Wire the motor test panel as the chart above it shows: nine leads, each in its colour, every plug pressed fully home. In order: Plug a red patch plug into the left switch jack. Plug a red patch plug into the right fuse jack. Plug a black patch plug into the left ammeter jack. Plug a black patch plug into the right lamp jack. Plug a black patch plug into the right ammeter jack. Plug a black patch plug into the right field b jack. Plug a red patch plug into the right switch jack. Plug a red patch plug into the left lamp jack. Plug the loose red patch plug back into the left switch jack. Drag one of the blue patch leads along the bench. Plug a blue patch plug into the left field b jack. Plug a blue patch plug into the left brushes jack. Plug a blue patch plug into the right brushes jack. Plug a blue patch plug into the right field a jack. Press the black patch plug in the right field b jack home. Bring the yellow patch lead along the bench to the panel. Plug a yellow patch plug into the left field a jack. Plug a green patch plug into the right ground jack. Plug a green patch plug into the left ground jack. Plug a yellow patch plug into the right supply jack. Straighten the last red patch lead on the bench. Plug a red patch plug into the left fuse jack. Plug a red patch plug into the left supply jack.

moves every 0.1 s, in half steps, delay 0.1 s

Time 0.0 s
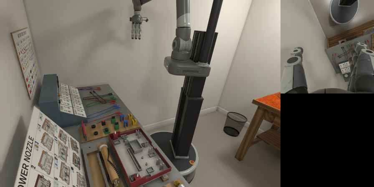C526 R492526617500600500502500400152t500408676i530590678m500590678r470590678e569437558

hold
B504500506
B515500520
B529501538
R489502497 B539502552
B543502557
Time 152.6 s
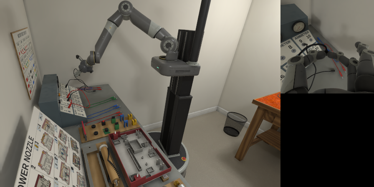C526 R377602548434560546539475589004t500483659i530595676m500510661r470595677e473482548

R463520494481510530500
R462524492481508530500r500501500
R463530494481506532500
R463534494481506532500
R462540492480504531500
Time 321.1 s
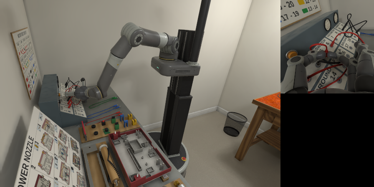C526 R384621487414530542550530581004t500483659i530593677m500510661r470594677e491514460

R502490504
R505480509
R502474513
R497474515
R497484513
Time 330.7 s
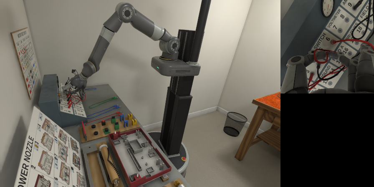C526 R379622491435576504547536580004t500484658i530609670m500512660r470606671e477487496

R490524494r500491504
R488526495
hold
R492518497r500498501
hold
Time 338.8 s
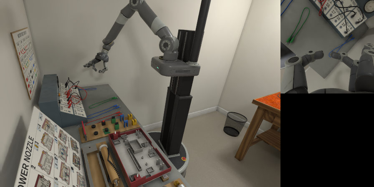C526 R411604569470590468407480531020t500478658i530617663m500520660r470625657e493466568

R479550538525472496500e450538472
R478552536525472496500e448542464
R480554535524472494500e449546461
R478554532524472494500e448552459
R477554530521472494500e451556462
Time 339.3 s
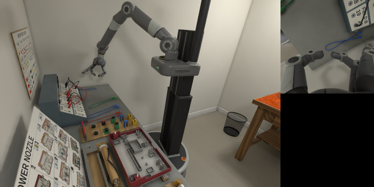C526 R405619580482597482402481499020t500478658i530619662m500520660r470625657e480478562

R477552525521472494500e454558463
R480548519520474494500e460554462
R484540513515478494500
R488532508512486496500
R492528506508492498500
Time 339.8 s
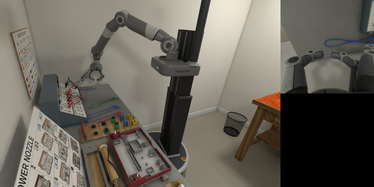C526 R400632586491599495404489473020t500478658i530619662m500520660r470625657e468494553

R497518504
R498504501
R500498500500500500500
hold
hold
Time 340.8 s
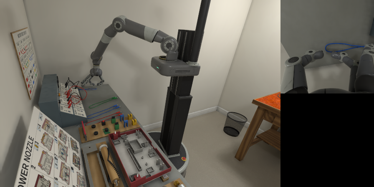C526 R400644584492600497405491470020t500478658i530619662m500520660r470625657e464502551

R501532497e496522509
R500524500
R501518502
R500510500500500500500
R500508500
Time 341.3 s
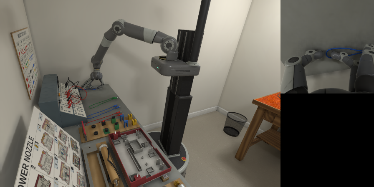C526 R400651584492600497405491470019t500478658i530619662m500520660r470625657e463509552

hold
hold
Rt500503501m500496500
Rt500504501m500495500
Rm500495500
R499504498t500503501m500495500
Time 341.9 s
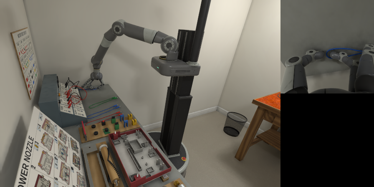C526 R401652584492600497405491470015t500480657i530619662m500518660r470625657e463509552

Rt500503501m500495500
Rm500495500
Rt500503501m500495500
Rt500503500m500495500
Rt500504500m500496500
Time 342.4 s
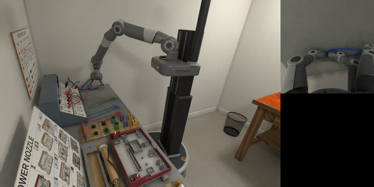C526 R401652584492600497405491470003t500484657i530619662m500511660r470625657e463509552

Rt500504500m500497500
R500502500
R500496500t500504501m500495500
R500488500
R500480500t500504500
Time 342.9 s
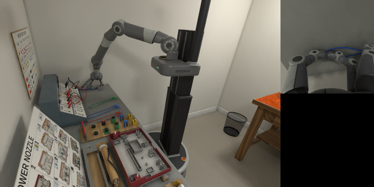C526 R400652584492600497405491470000t500488658i530619662m500507661r470625657e463509552

R500476500t500501499m500497498
R500474500t500504497i500505496m500493495r500498502
R503472501t500506496i500501499m500489493r500493506
R519468506t500507495i500496503m500487492
R535464511i500492506r500492506e518454509
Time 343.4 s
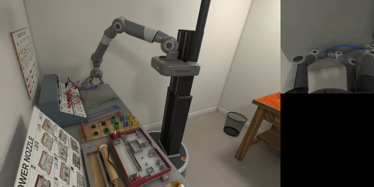C526 R401645584491600497405491470000t500489659i530620661m500507662r470623659e464504551

R541464515i500493505r500492506e522450513
R542462512i500496502r500492506e522452509
R539444507i500499500r500492505e527440500
R538424503r500492505e534430492
R537416501i500504498r500492505e539428489
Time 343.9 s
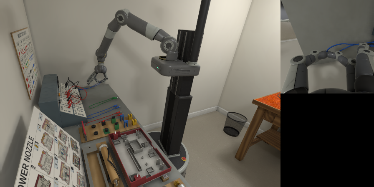C526 R411633587491600497405491470000t500489659i530605672m500507662r470611668e470489552

R538418499r500492505e540432486
R527424491r500492505e536440479
R517434480r500494503e530450476
R512438476i500499500e529456474
R511436477e531458473
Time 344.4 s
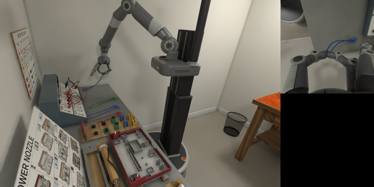C526 R420612585491600497405490470000t500489659i530608670m500507662r470599675e481471548

R512436476i500497501r500497501e531462468
R513436473i500495503e530464458
R510434463i500494503r500497501
R509428455i500494503
R511426452
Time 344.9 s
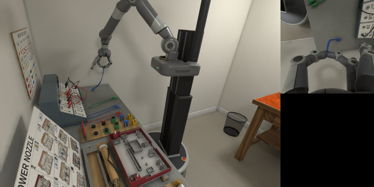C526 R423594577491600497405490470000t500489659i530602673m500507662r470595676e491459538

R511426452i500496502
R509426451i500496502e546468458
R508430453
R505458470
R501488493
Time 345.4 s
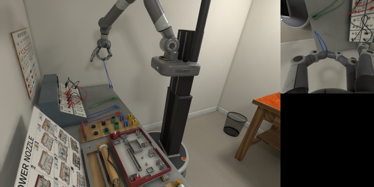C526 R426573564491600497405491470000t500489659i530596676m500507662r470594676e505449528

Ri500499500
R498502501
hold
hold
hold
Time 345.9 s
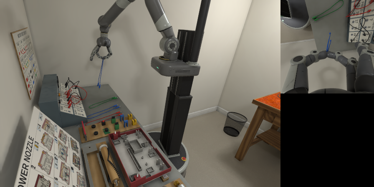C526 R426572562492600497405491470000t500489659i530594676m500507662r470594676e505448527

hold
hold
hold
hold
hold
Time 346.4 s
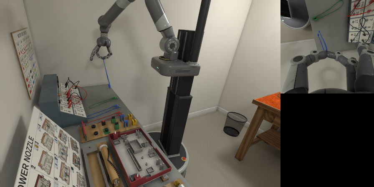C526 R426572563492600497405491470000t500489659i530594676m500507662r470594676e505448527

hold
hold
hold
hold
hold
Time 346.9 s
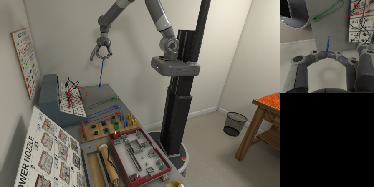C526 R426572563492600497405491470000t500489659i530594676m500507662r470594676e505448527

hold
hold
hold
hold
hold
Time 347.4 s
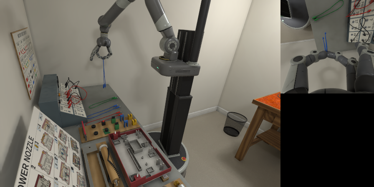C526 R426572563492600497405491470000t500489659i530594676m500507662r470594676e505448527

hold
hold
hold
hold
hold
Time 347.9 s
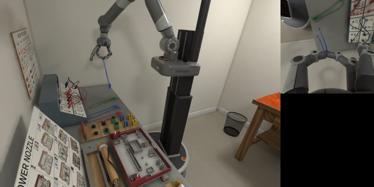C526 R426572563492600497405491470000t500489659i530594676m500507662r470594676e505448527

hold
hold
hold
hold
hold
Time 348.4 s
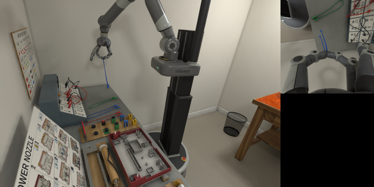C526 R426572563492600497405491470000t500489659i530594676m500507662r470594676e505448527

hold
hold
hold
hold
hold
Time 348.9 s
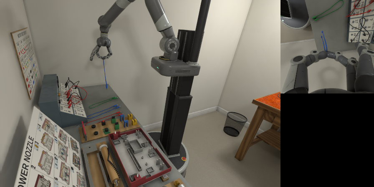C526 R426572563492600497405491470000t500489659i530594676m500507662r470594676e505448527

hold
hold
hold
hold
hold
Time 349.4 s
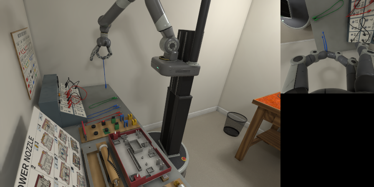C526 R426572563492600497405491470000t500489659i530594676m500507662r470594676e505448527

hold
hold
hold
hold
hold
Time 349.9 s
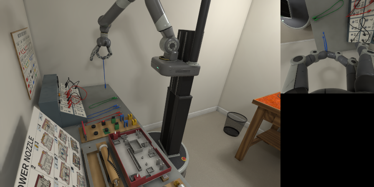C526 R426572563492600497405491470000t500489659i530594676m500507662r470594676e505448527

hold
hold
hold
hold
hold
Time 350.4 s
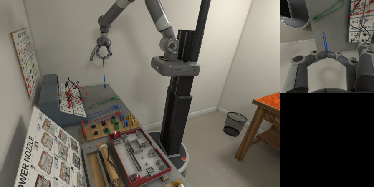C526 R426572563492600497405491470000t500489659i530594676m500507662r470594676e505448527

R505488488501504502500
R511482474503508501500e522488468
R524496459502512504500e524490454
R527520452500516504500e521494453
R515534468498514505500e501504463
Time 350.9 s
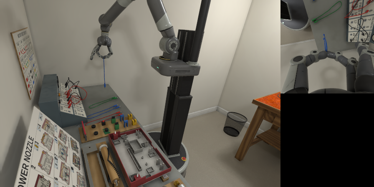C526 R429570557490599499403490476000t500489659i530595676m500507662r470594676e509446522

R497540486497510504500
R479556502
R465572511498502501500
R455578517
R446576521
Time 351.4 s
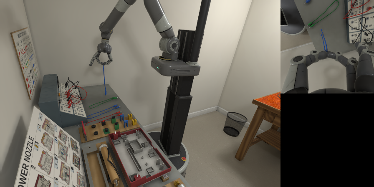C526 R426584554487599498402487484000t500489659i530595676m500507662r470594676e501452517

R442576523
R439580525
R437580526e434570529
R437580526e439572531
R437578526e443576529
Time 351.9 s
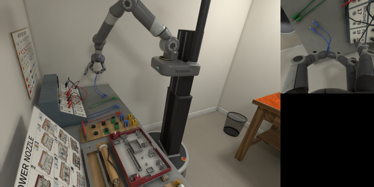C526 R410606560488599498402488484000t500489659i530595676m500507662r470594676e480471521

R436580524
R436580524
R436580524
R437578526
R439578525501500502500
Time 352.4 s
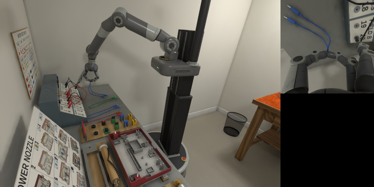C526 R393628567487599497402487484000t500489659i530597675m500507662r470594676e465495528

R442570523
R446568521
R447548527
R448554531
R459560530
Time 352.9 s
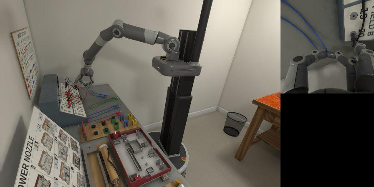C526 R379639570480598494404479480000t500488659i530581680m500507662r470594676e460513537

R494512496500496496500 B500500500
hold
hold
Rt500508495m500486491
Rt500508495
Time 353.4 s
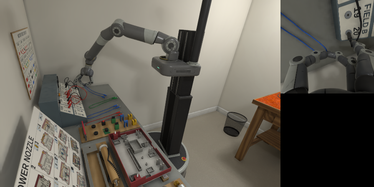C526 R377639570475596490405474480000t500490659i530585680m500508663r470594676e461511539

R496506500504508491500
R496508500m500486492
R497506499
R499506503
R499504503
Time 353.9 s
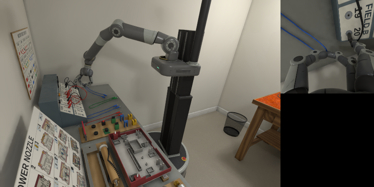C526 R377639570477597491405475482000t500489659i530586679m500507663r470594676e461510538

hold
R498502501
R500502500
R500502500
hold
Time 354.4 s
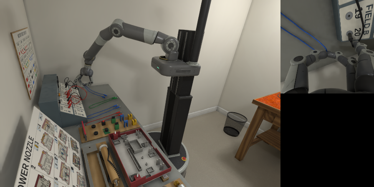C526 R378638569478597492404477482000t500489659i530589678m500507663r470594676e461510537

hold
hold
hold
hold
hold
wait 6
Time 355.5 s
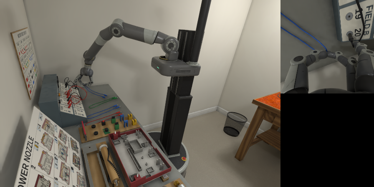C526 R379638569478597492404477482000t500489659i530590678m500507663r470594676e461510536

hold
hold
hold
hold
hold
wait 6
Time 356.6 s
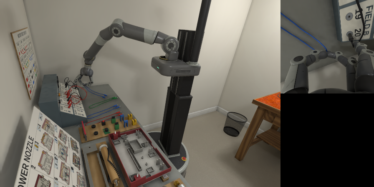C526 R379638569478597492404477482000t500489659i530590678m500507663r470594676e461510536

hold
hold
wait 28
R507500514
R520500526
R530512536e501496524
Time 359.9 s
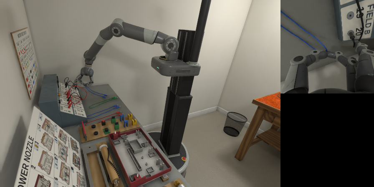C526 R380638571478597492404477482000t500489659i530592677m500507663r470594676e461509537

R533526542
R530540541
R524548535
R517546529
R514540527i500493504
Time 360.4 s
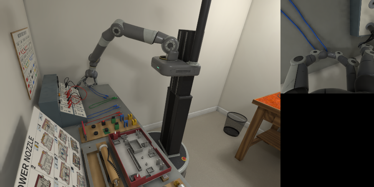C526 R386645577477597491405476480000t500489659i530605670m500507663r470594676e461510543

R510530524i500492505
Ri500492505
R505516518i500492505
Ri500492505
Ri500492505
